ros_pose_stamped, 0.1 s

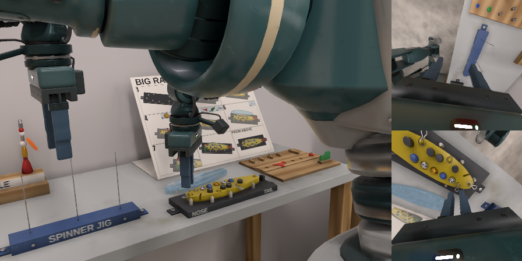R 414 38 50, 1 0 -100, -70 72 0, 13. L 323 316 201, 0 0 -100, 100 0 0, 63. Base. Camera -233 405 341, 83 -51 -23, -52 -85 -3
right_pose: {position: {x: 0.4140, y: 0.0384, z: 0.0496}, orientation: {x: -0.376, y: 0.927, z: -0.001, w: 0.004}}
right_gripper: {position: 0.0134}
left_pose: {position: {x: 0.3228, y: 0.3159, z: 0.2009}, orientation: {x: 0.706, y: 0.708, z: 0.001, w: 0.000}}
left_gripper: {position: 0.0631}
base: {forward: 0.0000, left: 0.0000, turn_left: 0.000}

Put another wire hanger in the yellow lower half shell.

right_pose: {position: {x: 0.4169, y: 0.0139, z: 0.0586}, orientation: {x: -0.323, y: 0.946, z: 0.002, w: 0.001}}
right_gripper: {position: 0.0404}
left_pose: {position: {x: 0.3227, y: 0.3155, z: 0.2012}, orientation: {x: 0.706, y: 0.708, z: 0.001, w: 0.000}}
base: {forward: -0.0001, left: 0.0000, turn_left: 0.000}
